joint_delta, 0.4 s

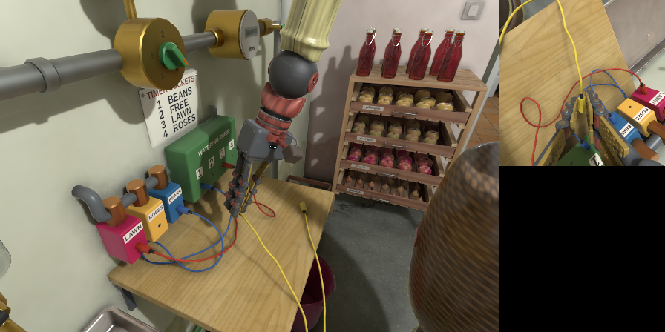R joints -13 30 11 123 -76 -14 116, 535 187 103, 25 30 -92, 38 85 38, 13. Torso joints 279. Camera 263 543 464, 48 -71 -52, -84 -55 -3

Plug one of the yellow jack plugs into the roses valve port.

R500582483406381364410487
